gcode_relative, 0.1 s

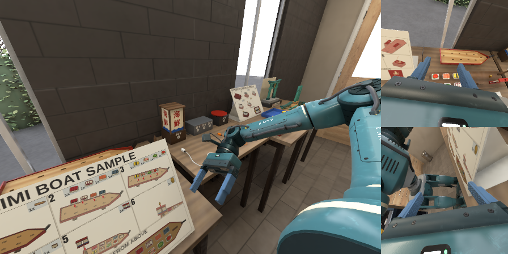R 327 -219 913, -35 82 -45, 86 9 -50, 110. L 512 383 1115, 84 -6 -54, -7 -100 1, 66. Base. Head -30 25. Camera 109 -46 1241, 79 -45 -42, -50 -87 0

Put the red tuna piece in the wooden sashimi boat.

M100 (base) 14.7 -10.9 -1.2
